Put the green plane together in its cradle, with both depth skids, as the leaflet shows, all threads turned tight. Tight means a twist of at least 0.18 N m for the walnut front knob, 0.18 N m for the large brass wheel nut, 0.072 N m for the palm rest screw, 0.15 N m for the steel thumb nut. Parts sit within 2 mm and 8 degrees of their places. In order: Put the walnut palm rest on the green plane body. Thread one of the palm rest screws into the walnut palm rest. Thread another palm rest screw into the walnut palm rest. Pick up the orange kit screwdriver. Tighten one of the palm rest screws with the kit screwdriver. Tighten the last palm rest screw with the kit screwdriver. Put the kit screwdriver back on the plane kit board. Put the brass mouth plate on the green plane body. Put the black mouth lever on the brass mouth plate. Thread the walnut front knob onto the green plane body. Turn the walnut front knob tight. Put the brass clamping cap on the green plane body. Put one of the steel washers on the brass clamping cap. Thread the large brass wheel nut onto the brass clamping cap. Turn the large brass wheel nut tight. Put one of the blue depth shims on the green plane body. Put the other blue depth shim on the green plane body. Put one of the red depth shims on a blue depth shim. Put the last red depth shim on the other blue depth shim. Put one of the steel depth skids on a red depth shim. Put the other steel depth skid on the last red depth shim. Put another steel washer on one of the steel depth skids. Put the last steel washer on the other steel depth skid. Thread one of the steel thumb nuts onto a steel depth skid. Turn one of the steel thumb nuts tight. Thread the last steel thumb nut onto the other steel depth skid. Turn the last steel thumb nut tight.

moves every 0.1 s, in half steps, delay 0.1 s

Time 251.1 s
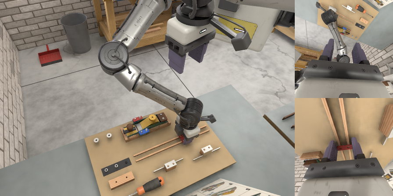C549 R542691364500600500541500409041e474612395 L525576347500600500421500439052e602531321

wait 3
R500496500
R498490500500502500500
R488474499500518500500
R474460500500540500500
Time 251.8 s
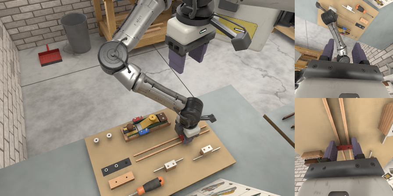C549 R541688363500600500535500406041e472611395 L525576347500600500421500439052e602531321

R442458502500570500500
R410462501500596500500e432484557
R391472504500608500500
R388482502500608500500
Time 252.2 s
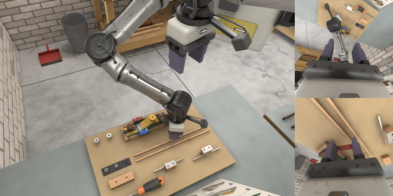C549 R520680364500600500462500408041e459608407 L524576347500600500421500439052e602531321

R394492502500608500500
R404496501500604500500
R428502501500582500500
R454508501500554500500e486502527
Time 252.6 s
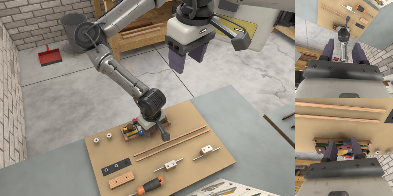C549 R502679364500600500412500453041e450609421 L524576347500600500421500439052e602531321

R480508500500526500500
R494502500500508500500
hold
hold
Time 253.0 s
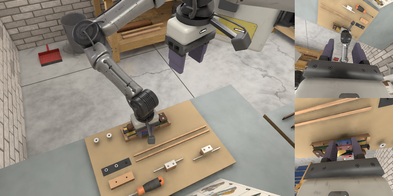C549 R500680364500600500409500459041e449609423 L525576347500600500421500439052e602531321

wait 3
R500502500
R500504500
R502508500
R502512500
R500514500
